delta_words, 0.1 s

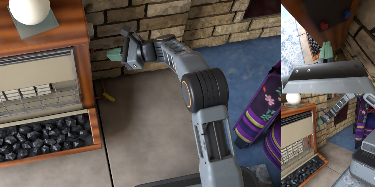R -27 1322 740, -88 47 10, 11 -1 99, 0. Camera 1774, 4 91 42, 100 -5 0

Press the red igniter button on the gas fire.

R left 15 up 34 away 3 ccw 3 tipleft 1 open 1
